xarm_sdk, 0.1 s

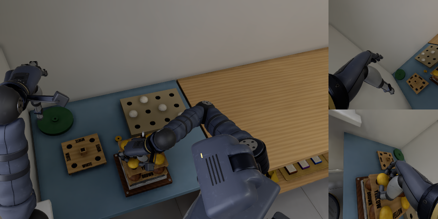R 411 -50 159, 0 0 -100, 93 37 0, 23, tips 17 21 106, 17 72 107, 6 45 62, -10 43 56, -22 41 51. L 550 140 594, 24 -24 -94, -67 67 -34, 96, tips 15 12 123, 21 -106 124, 4 -106 125, -13 -107 122, -28 -104 102. Base. Camera -2 390 1199, 36 -53 -77, -78 -63 7
right.set_servo_cartesian([411.1, -49.8, 158.5, 179.8, 0.2, 112.0])
right.set_gripper_position(200)
right.move_thumb(16.5, 20.8, 106.4)
right.move_index(16.7, 71.7, 107.2)
right.move_middle(6.3, 45.1, 62.3)
right.move_ring(-10.0, 43.1, 55.8)
right.move_little(-21.7, 41.4, 50.9)
left.set_servo_cartesian([550.0, 140.3, 593.9, -160.3, 0.1, -134.9])
left.set_gripper_position(850)
left.move_thumb(15.0, 12.0, 123.1)
left.move_index(21.1, -105.7, 124.2)
left.move_middle(4.0, -106.2, 125.3)
left.move_ring(-12.6, -106.9, 121.5)
left.move_little(-28.1, -104.4, 102.2)
base.move(0.0, 0.0, 0.0)

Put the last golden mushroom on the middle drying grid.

right.set_servo_cartesian([411.3, -49.7, 153.4, 179.9, 0.2, 112.0])
right.set_gripper_position(67)
right.move_thumb(15.5, 26.8, 105.4)
right.move_index(17.7, 63.9, 104.4)
right.move_middle(6.3, 45.1, 62.2)
right.move_ring(-10.1, 43.4, 55.6)
right.move_little(-21.0, 40.5, 51.6)
left.set_servo_cartesian([550.1, 140.5, 593.8, -160.3, 0.1, -134.9])
